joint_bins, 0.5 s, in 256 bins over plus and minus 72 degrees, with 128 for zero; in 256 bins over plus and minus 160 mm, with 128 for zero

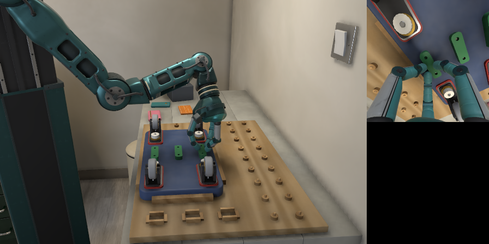R joints -74 29 78 -38 -100 -115, 263 416 873, -5 -9 -99, -100 5 5, 15, tips 0 -11 151, 19 11 153, -12 7 152. Torso joints 705. Base. Camera 922 -137 1323, -75 53 -40, 59 81 -1

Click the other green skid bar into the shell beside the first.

128 128 128 128 128 128 46 128 120 129 134 132 130 120 132 130 128 128 128 128
